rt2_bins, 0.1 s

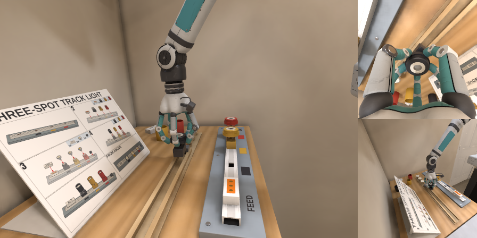R 601 -34 99, 0 0 -100, 100 -3 0, 50, tips 0 -33 146, 32 -10 146, 20 27 146, -20 26 146, -31 -10 146. Base. Camera 314 497 318, 45 -86 -25, -89 -45 -8

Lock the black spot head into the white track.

0 123 129 132 128 128 143 197 128 128 128 128 128 128 128 128 128 128 128 128 128 128 128 128 128 128
